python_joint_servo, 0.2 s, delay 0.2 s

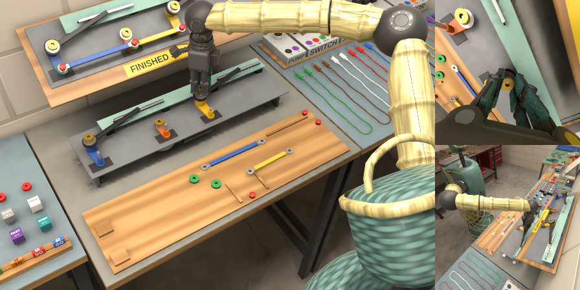R joints 124 34 51 83 -60 -78 -4, 854 -233 155, 0 0 -100, 65 -76 0, 21. Torso joints 539. Camera -16 416 1120, 51 -42 -75, -61 -79 3
arm.servo_j([2.169, 0.591, 0.897, 1.452, -1.041, -1.353, -0.069])
arm.gripper.move(0.021)
torso.move(0.539)

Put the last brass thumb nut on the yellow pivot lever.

arm.servo_j([2.171, 0.587, 0.892, 1.456, -1.046, -1.348, -0.056])
arm.gripper.move(0.000)
